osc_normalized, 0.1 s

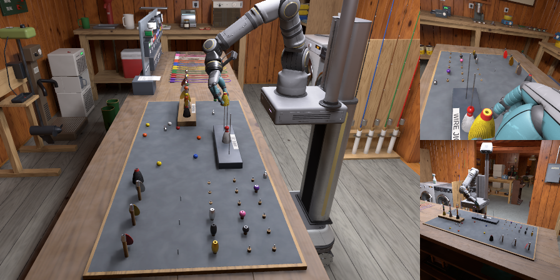R 398 284 158, -46 32 -83, 58 82 0, 13, tips 13 21 104, 13 58 106, 6 36 57. Base. Camera 519 1308 535, -6 -88 -46, -100 7 0

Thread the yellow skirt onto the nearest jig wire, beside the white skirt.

[0.001, 0.001, -0.113, 0.000, 0.000, 0.000, 1.00, 0.000, 0.000, 0.000, 0.000, 0.000, 0.000, 0.000, 0.000, 0.000, 0.000, 0.000, 0.000]
